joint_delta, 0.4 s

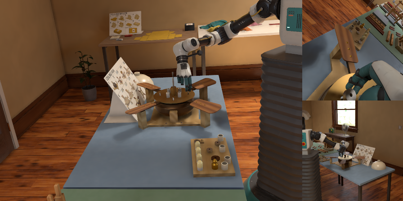R joints -1 60 102 86 -68 -47, 406 -404 910, 0 0 -100, 60 80 0, 18, tips 14 31 124, 24 64 126, 6 63 125, -10 43 56, -22 42 51. Torso joints 400. Base. Camera 1518 795 1524, -54 -75 -38, -79 61 -9

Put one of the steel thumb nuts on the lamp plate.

R500488494492500492485t502509498i499493498m500497500r500500500l501499501 B500500500
